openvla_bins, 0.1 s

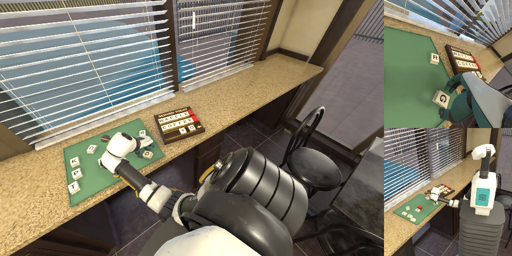R -242 120 754, 0 70 72, 29 -69 67, 43, tips 15 18 124, 24 75 125, 6 76 126, -10 40 66, -21 39 60. Base. Head -56 46. Camera 677, 0 -69 -72

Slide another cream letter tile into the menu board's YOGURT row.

128 128 128 128 128 128 114 128 128 128 128 128 128 128 128 128 128 128 128 128 128 128 128 128 128 128 128
